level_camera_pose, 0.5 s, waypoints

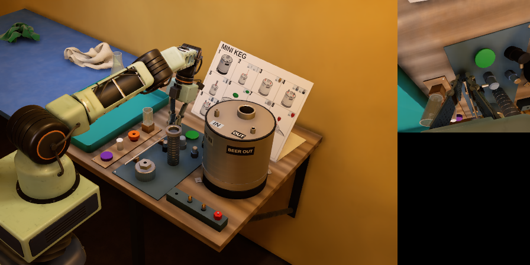R -49 995 1355, -19 95 -24, 79 0 -61, 12. Base. Camera 1813, 3 60 80, 100 -5 0
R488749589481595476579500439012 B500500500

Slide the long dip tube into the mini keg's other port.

R500708575516595474558470425000
